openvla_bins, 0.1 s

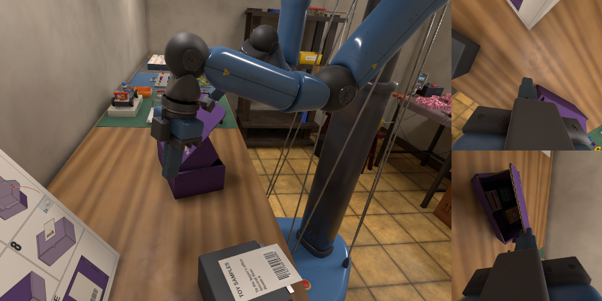R -49 -137 721, -69 72 9, -61 -51 -61, 2. L -112 42 525, -21 89 41, -70 -43 56, 0. Base. Camera 441, 7 -87 -48

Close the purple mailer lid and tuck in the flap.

128 128 128 128 128 128 1 125 126 132 130 116 122 0 128 128 128
